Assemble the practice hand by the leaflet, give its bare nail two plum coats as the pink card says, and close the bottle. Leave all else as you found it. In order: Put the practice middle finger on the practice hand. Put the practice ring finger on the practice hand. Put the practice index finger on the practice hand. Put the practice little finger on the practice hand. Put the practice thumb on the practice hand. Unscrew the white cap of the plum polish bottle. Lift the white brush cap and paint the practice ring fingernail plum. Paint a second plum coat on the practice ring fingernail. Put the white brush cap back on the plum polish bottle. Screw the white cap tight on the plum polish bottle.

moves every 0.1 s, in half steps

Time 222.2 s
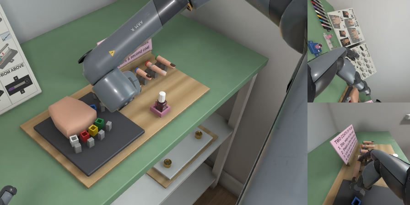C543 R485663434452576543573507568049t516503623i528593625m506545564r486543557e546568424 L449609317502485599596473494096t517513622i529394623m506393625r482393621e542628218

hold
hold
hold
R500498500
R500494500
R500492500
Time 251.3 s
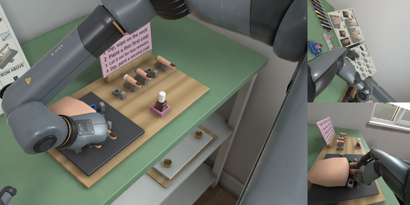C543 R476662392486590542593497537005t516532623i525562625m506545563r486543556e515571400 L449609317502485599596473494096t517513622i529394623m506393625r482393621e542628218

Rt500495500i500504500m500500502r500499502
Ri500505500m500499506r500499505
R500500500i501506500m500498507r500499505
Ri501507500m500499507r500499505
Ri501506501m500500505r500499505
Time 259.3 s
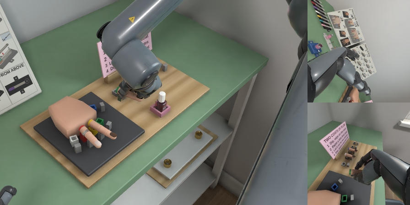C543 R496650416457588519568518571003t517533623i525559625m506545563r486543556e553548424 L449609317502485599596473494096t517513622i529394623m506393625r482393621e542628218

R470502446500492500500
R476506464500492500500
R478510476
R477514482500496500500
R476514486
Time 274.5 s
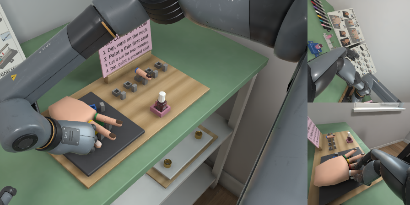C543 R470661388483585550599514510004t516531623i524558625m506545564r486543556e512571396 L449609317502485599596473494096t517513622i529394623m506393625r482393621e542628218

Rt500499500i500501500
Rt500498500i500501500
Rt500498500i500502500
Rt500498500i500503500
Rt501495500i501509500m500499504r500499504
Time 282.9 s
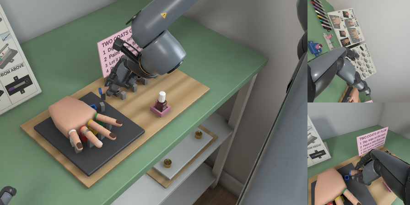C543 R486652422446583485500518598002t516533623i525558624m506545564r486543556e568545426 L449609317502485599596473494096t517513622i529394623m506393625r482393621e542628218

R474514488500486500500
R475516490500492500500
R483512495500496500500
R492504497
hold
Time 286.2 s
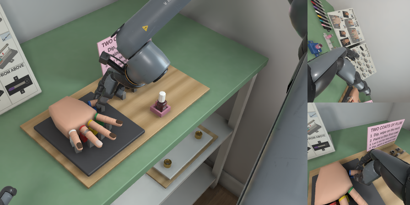C543 R479661421450584479494521598002t516532623i524558624m506545564r486543556e558550426 L449609317502485599596473494096t517513622i529394623m506393625r482393621e542628218

hold
Rt504512496i499489496
Rt501505499i499495499
Rt499500500i500501500
Rt500499500
Rt500498500i500502500
Rt500498500i500502500
Rt500496500i500504500
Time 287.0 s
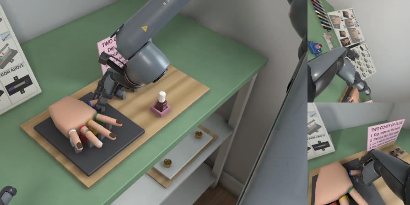C543 R479662421450584479494521598007t516529623i525561625m506545564r486543556e558550426 L449609317502485599596473494096t517513622i529394623m506393625r482393621e542628218

hold
Rt501498500i500503500m500500502r500499502
Ri500503500m500499506r500499505
Rm500500506r500498506
Rm500500506r500498506
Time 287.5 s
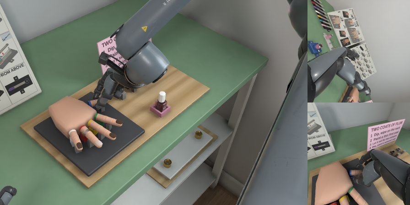C543 R479662421450584479494521598012t516526623i525566625m506544569r487541561e558550426 L449609317502485599596473494096t517513622i529394623m506393625r482393621e542628218

Rm500500505r500499505
R500488500m500500504r500500504
R502476500i500501500m500500503
R508462499500504498500
R516454501499508494500
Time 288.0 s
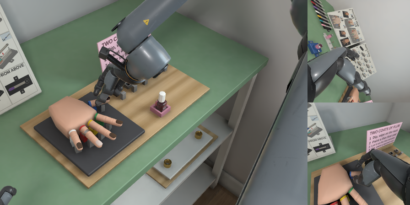C543 R480657422450584480495521598012t516526623i525567625m506544575r487540566e561547426 L449609317502485599596473494096t517513622i529394623m506393625r482393621e542628218

R528458503500514488500
R544472505501522482500e527486498
R549480508500526478500e524494500
R549484508500526478500e520496501
R550488506500526478500e510496500
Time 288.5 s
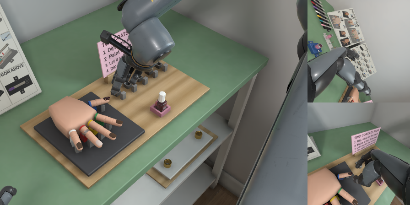C543 R492649423461591489518520596013t516526623i525567625m506544575r487540566e568543426 L449609317502485599596473494096t517513622i529394623m506393625r482393621e542628218

R552494507500526478500e499494496
R552498507500526476500e494496497
R550502506502526476500
R549508508502528478500
R549510508500528478500
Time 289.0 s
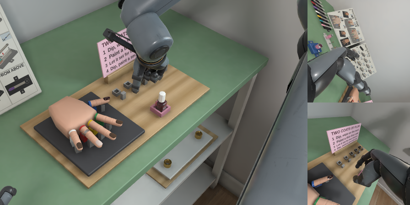C543 R506649426479598497545513588013t516526623i525567625m506544575r487540566e568543425 L449609317502485599596473494096t517513622i529394623m506393625r482393621e542628218

R549512508500526478500
R549514508502526478500
R541514507501522480500
R532510505500516486500e497518504
R518506503499510492500e505516505
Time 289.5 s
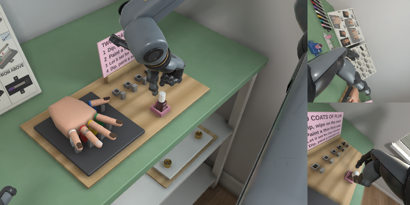C543 R519652428497600500565502576013t516526623i525567625m506544575r487540566e566546426 L449609317502485599596473494096t517513622i529394623m506393625r482393621e542628218

R508502501e504510503
hold
hold
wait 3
Rt500499501i500501501
Rt500493502i501509502m500500508
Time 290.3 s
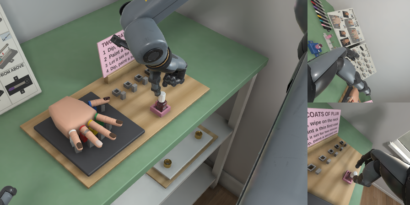C543 R520653428498600499566502575013t516526623i525567625m506544575r487540566e566547426 L449609317502485599596473494096t517513622i529394623m506393625r482393621e542628218

Rt500480502i502519502m500509528
Rt500469500i503531500m500535545
Rt501469497i503529497m500557538
Ri502518496m500551519
Rm500528503
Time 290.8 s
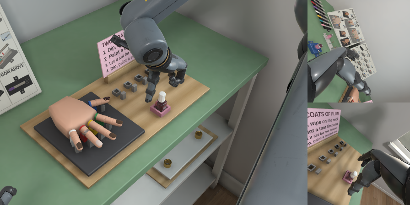C543 R520653428498600499566502575092t517490623i529603624m506595625r487540566e566547426 L449609317502485599596473494096t517513622i529394623m506393625r482393621e542628218

Rm500512500
Rm500505500
R500500500500504500500t500503501i500497500m500494500
R500500500502516500500t500509501i499492500m500489499
R500502500502530500500t500514502i499490500m500489500
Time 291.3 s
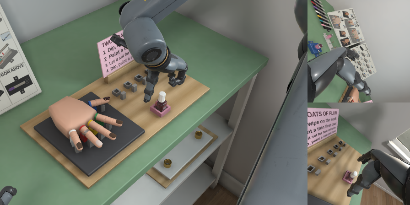C543 R520653428498600500570501571091t517491623i528598626m506599625r487540566e566547426 L449609317502485599596473494096t517513622i529394623m506393625r482393621e542628218

R500502500500548500500t500514501i499493499m500488500
R498502502498566500500t500512500i499492499m500488500
R500504502498584500500t500510500i499490500m500488500
R500504502500594500500t500510500i499489500m500488500
R500504500500596500500t499510500i499489500m500488500e499520504
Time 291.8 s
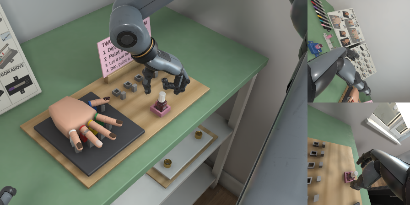C543 R520654428499600500599501511055t517510624i527582625m506581625r487540566e562553427 L449609317502485599596473494096t517513622i529394623m506393625r482393621e542628218

R500504500498596502500t499509500i499489500m500488500
R500504500498596502500t500509500m500495500
R502504500498598500500t500509500i499494500m500496500
R502504500498596500500t500501499i500497499
R502506500500598502500t500501500i500498500m500499500e544506503
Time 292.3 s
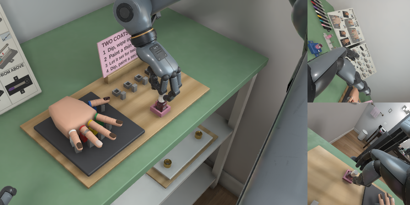C543 R520655428499600500568500427030t517523624i526570625m506570625r487540566e568558429 L449609317502485599596473494096t517513622i529394623m506393625r482393621e542628218

R500506500500598502500t500502500i500498500m500499500
R502504498498596502500t501509499i500496500m500497499r500500499
R502504498498596502500t500502500i500499500m500499500r500500501
R502504500500592502500i500501500
R502504498500578502500r500500501
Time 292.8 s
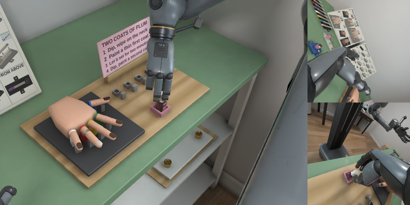C543 R520656428499600500491500400024t517527623i525567625m506568624r487540567e585557428 L449609317502485599596473494096t517513622i529394623m506393625r482393621e542628218

R502506498500558502500t500499500
R500510498500540502500
R501512496500522502500
R500508498500508500500
hold
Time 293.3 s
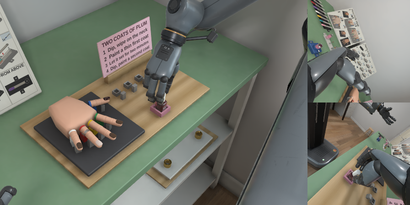C543 R520658428499600500451499413027t517525624i525569625m506568624r487540567e591556426 L449609317502485599596473494096t517513622i529394623m506393625r482393621e542628218

hold
R504504499502500502500t500502500i500498500m500498500
R506506499t500505500i500495500m500495500
Rt500505500i500495500
R502502500t500505500i499495500m500495500
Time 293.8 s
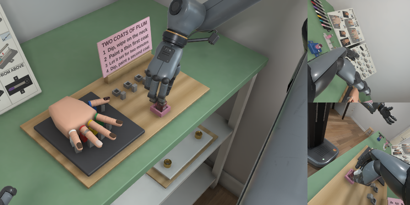C543 R521659428498600500451499413019t517529624i525565625m506564625r487540567e592556426 L449609317502485599596473494096t517513622i529394623m506393625r482393621e542628218

R500500500500498500500t500504500i499494500m500495500
R500500500t500504500i499494500m500495500
Rt500505500i499494500m500495500
Rt500501500i500497500m500499500
Rt501511497i500495498m500496498r500500498
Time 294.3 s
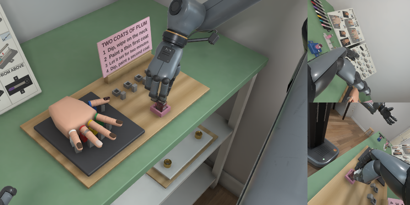C543 R521659428498600500452499412011t517532624i525559625m506559625r487540567e592557426 L449609317502485599596473494096t517513622i529394623m506393625r482393621e542628218

Rt502521492i499490496m500491495r500500497
Rt503528488i499487494m500487493r500500497
R500500500500498500500r500500497
R500498500500486500500t503526489i499486494m500486493r500500497
R500498500500474500500r500500497
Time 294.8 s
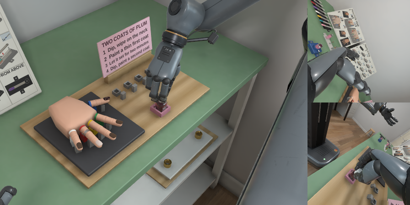C543 R521659428498600500456499410007t517535623i524558624m506559624r487540563e591557426 L449609317502485599596473494096t517513622i529394623m506393625r482393621e542628218

R500500502500466500500i499485494r500500497e475502506
R500500502502462500500
R498500500502462500500r500501497
R500500500500464500500
R500498502500462500500
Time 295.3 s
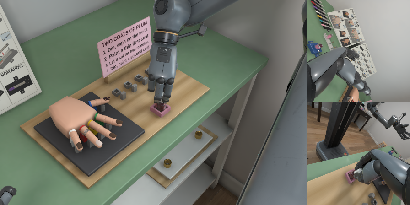C543 R521659428497600500486500401007t517535623i524558624m506559624r487541559e584559428 L449609317502485599596473494096t517513622i529394623m506393625r482393621e542628218

R500498502500462500500r500501498
R500498502502464498500
R500498502502462498500
R500498500500462498500t499525489m500488494r500501500
R502498502500462500500e469496501
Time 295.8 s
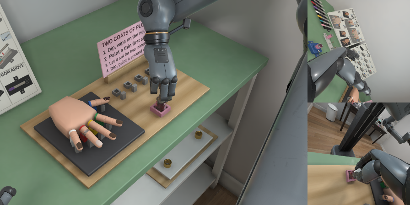C543 R520659428497600500522501402006t521535623i525559625m506557624r486542556e576560429 L449609317502485599596473494096t517513622i529394623m506393625r482393621e542628218

R502498502502462500500
R502498500502462498500t495524490i499483494
R500496500502462498500
R502496502502462500500t492524490i499482493m500491495
R502496502502460500500
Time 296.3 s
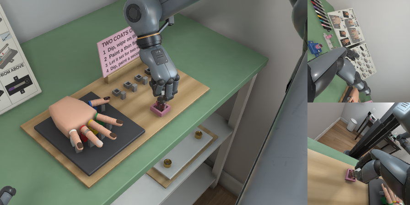C543 R520659429497600500557502418004t524537623i525561626m506555624r486543557e570560429 L449609317502485599596473494096t517513622i529394623m506393625r482393621e542628218

R500496500502460498500t490523490i498480492
R500496500502462498500
R500496500502460500500
R500498500500460500500i499484493m500487493
R498498500500462500500
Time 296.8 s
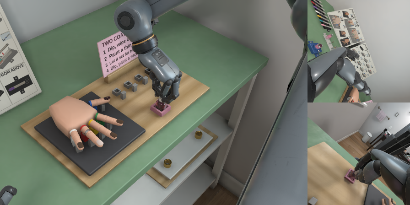C543 R521659429497600500583502444006t512535623i524555624m506560625r486543557e565559428 L449609317502485599596473494096t517513622i529394623m506393625r482393621e542628218

R496498499502462500500t504525490i499489495m500484492
R496498497502466500500
R498498498502480500500t506525490
hold
Rt506522491i499491496m500485493
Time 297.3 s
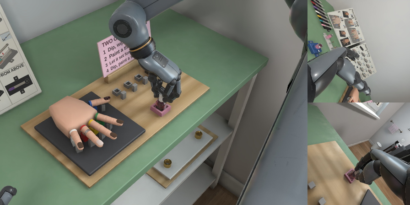C543 R520659429497600500594503466007t512535623i524555624m506560625r486543557e563558428 L449609317502485599596473494096t517513622i529394623m506393625r482393621e542628218

R500500502500500500500t506522492i499491497
hold
Ri499490496
R498500498500498500500t504521492m500488495
R498500498500486500500t504519493i499491496m500489495
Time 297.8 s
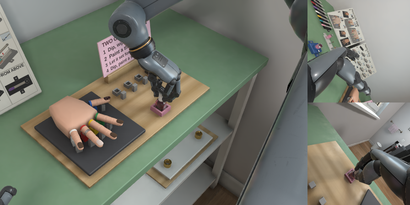C543 R520659429498600500594502466007t514534623i524556624m506559625r486543557e563558428 L449609317502485599596473494096t517513622i529394623m506393625r482393621e542628218

R498498500500472500500t504518494i499492497m500490496e490488496
R498498500500456500500t503517494
R498498498502438500500
R498498498502420500500
R498498498502408500500t502516495
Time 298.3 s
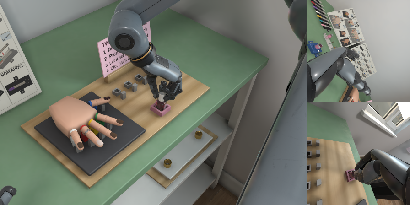C543 R520659428497600500600503507007t516534623i524557625m506559625r486543557e560554427 L449609317502485599596473494096t517513622i529394623m506393625r482393621e542628218

R498498498502404500500i499492497e503474496
R498498498502404500500
R501498496502402500500t501516495m500491496
R501498496502402500500e544484501
R501496496502402500500
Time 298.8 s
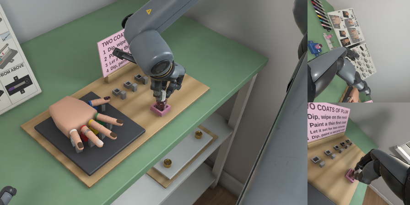C543 R520658428498600500555502584008t516534624i524557625m506559625r486543557e566548427 L449609317502485599596473494096t517513622i529394623m506393625r482393621e542628218

R501498494502406500500e577498501
R501498494502420502500
R501498496502436502500
R498498498502458502500e550502494
R498498498500476500500
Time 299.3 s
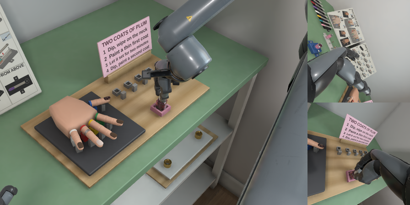C543 R520658427498600501481499598008t516534624i524557625m506559625r486543557e584548426 L449609317502485599596473494096t517513622i529394623m506393625r482393621e542628218

R500498498500488500500
R500500498
R500500498
hold
Rt501511496i500495498m500494497
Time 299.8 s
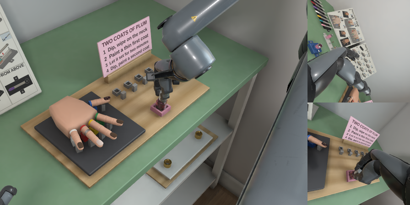C543 R520658427498600501476499597008t516534624i524557625m506559624r486543557e586548426 L449609317502485599596473494096t517513622i529394623m506393625r482393621e542628218

R500500498498502502500t500503499i500498499m500498499
R500500498496502501500t500499500i500501500m500501500
Rt500499500i500501500m500501500
R500500500498502500500t500499500i500502500m500502500
R500500502500514500500t500498500i500502500m500503500
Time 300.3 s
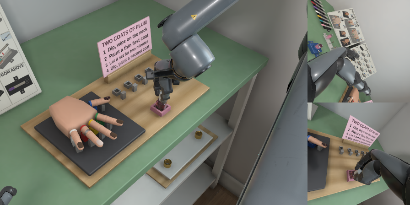C543 R520658427497600499478500598013t516531624i525560625m506561624r486543557e586548426 L449609317502485599596473494096t517513622i529394623m506393625r482393621e542628218

R500500502500530500500t500494500i501507500m500507500r500499502
R499500504500548498500t501493500i501509500m500508500r500499505
R499500504498566498500t501495500r500499505
R499500504498586498500m500502500r500499505
R499500504498596498500i500501500r500499505
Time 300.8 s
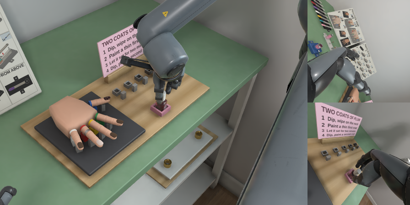C543 R520658428498600499530502595028t517525624i525569625m506569624r487542562e574550428 L449609317502485599596473494096t517513622i529394623m506393625r482393621e542628218

R499500504498602498500r500499504
R501500504498604498500
R502500502498602500500t500501500
R502500502498602500500r500500501e482522501
R502502502498602498500
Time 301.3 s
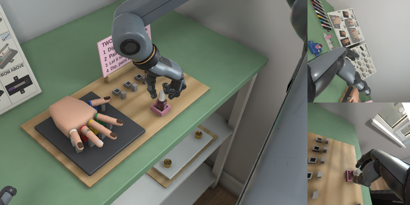C543 R520658429498600499598502518027t517525624i526569625m506569624r487541566e565557428 L449609317502486599596473494096t517513622i529394623m506393625r482393621e542628218

R502502500498602498500
R502502500498602500500
R504500501498602500500
R504500501498604502500
R504502501498602502500e546502502
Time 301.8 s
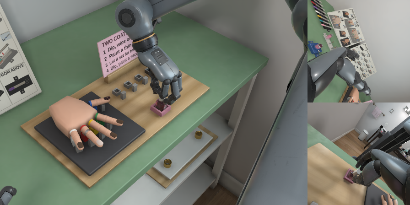C543 R521658428498600499569501428027t517525624i526569625m506569624r487541567e570563429 L449609317502485599596473494096t517513622i529394623m506393625r482393621e542628218

R504502501498602500500
R502502498498604500500
R502502498498604500500
R502500498498598502500
R502500498500586502500
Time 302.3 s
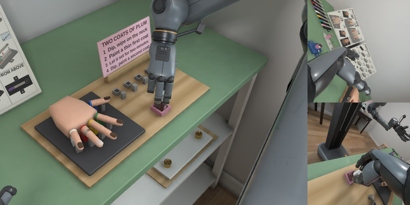C543 R521659428498600499480498402027t517525624i526569625m506569624r487541567e586562428 L449609317502485599596473494096t517513622i529394623m506393625r482393621e542628218

R502500498500568500500
R502502498500546500500
R500502500500526502500
R500500500500512502500
hold
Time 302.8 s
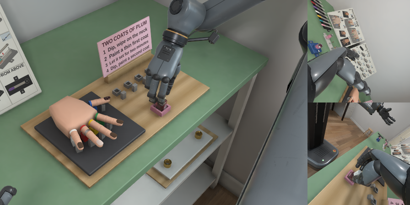C543 R521659428498600499451498413027t517525624i526569625m506569624r487541567e594559426 L449609317502485599596473494096t517513622i529394623m506393625r482393621e542628218

hold
Rt500501500
R502496502502500500500t500506500i500495500m500495500
R501494506504500499500
R501494504t500505500i500495500m500495500
Rt500505500i500495500m500495500
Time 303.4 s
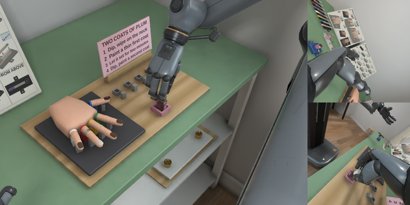C543 R521658429498600501451500413016t517531624i525563625m506563624r487541567e594558426 L449609317502485599596473494096t517513622i529394623m506393625r482393621e542628218

R500500500t500505500i500495500m500495500
Rt500505500i499495500m500495500
Rt500500499i499495500m500501500
R500500500500496500500t500502499i500498499m500499499
R500502500500486500500t500509497i500497498m500496498r500500499
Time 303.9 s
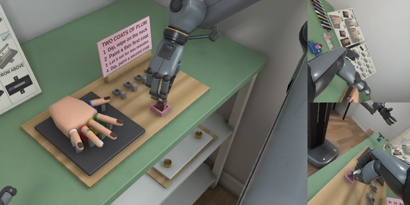C543 R521658429498600501453500412011t517533624i525559625m506561625r487541567e594558426 L449609317502485599596473494096t517513622i529394623m506393625r482393621e542628218

R500500500500472500500t501514496i500496498m500493498r500500497
R500500502500454500500t501514496i500495499e464510510
R500500502500436500500r500500497
R498500502502418500500i499494498m500493497r500500497
R500500500502404498500t501514496i499493498r500500497
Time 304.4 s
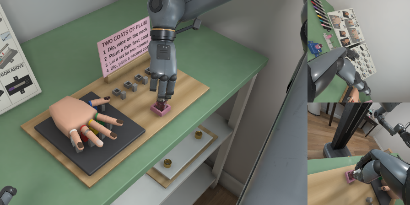C543 R521658429497600500511501401008t517535624i525559625m506560625r487541562e584561428 L449609317502485599596473494096t517513622i529394623m506393625r482393621e542628218

R500498502502398498500t501515495i499492497m500492496r500500497e432508507
R498498502502396498500t501517494r500500497
R498498502502396498500
R498498502502396498500r500501498
R498498500502396498500
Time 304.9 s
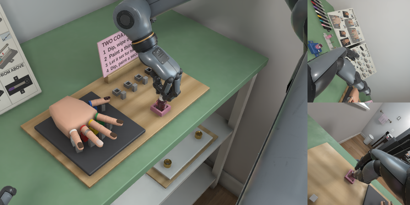C543 R521658429498600500584502446008t517535623i525558625m506560624r487541559e569562429 L449609317502485599596473494096t517513622i529394623m506393625r482393621e542628218

R498496500502396500500e474476496
R498496500502396500500t502516495r500501498
R498498500504396499500
R498498498504398499500
R498498498502398500500
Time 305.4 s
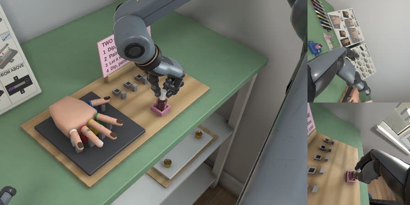C543 R520657429498600500587502550008t517535624i525559625m506560624r486542556e565557428 L449609317502485599596473494096t517513622i529394623m506393625r482393621e542628218

R500498498502398500500e525472498
R500498498502398498500
R500498498502398498500
R500498498502400500500
R501498496500414500500
